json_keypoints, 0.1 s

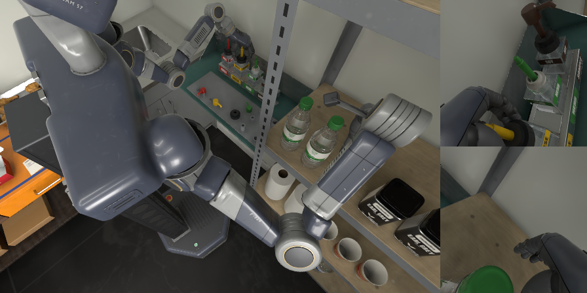R 493 -356 1230, 0 0 -100, 94 34 0, 96, tips 15 -12 123, 21 106 124, 4 106 125, -13 107 122, -28 104 102. L 595 248 1039, -1 1 -100, -79 61 1, 38, tips 16 -20 125, 24 -72 125, 7 -73 125, -10 -41 60, -21 -40 55. Base. Camera 59 -432 1744, 23 43 -87, 82 -57 -7
{"right": {"points": [493.3, -356.0, 1350.1, 438.3, -375.6, 1230.4, 547.5, -336.5, 1229.9], "thumb": [14.9, -12.0, 123.1], "index": [21.1, 105.6, 124.2], "middle": [3.9, 106.3, 125.3], "ring": [-12.6, 106.7, 121.6], "little": [-28.1, 104.4, 102.2]}, "left": {"points": [595.9, 246.6, 1158.6, 572.3, 266.1, 1039.0, 618.1, 230.7, 1038.3], "thumb": [15.5, -19.8, 124.6], "index": [23.8, -72.3, 125.4], "middle": [6.7, -73.2, 125.5], "ring": [-9.6, -40.6, 59.6], "little": [-21.3, -40.0, 54.5]}, "base": [0.0, 0.0, 0.000]}

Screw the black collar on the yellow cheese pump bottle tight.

{"right": {"points": [493.7, -355.9, 1350.0, 438.5, -375.5, 1230.3, 547.8, -336.6, 1229.8]}, "left": {"points": [596.1, 247.6, 1159.1, 586.0, 268.0, 1039.3, 605.5, 229.4, 1038.9], "thumb": [15.3, -40.7, 120.2], "index": [22.6, -62.1, 123.5], "middle": [6.4, -62.5, 122.5], "ring": [-9.7, -41.7, 56.9], "little": [-21.3, -41.1, 52.8]}, "base": [0.1, 0.0, 0.000]}
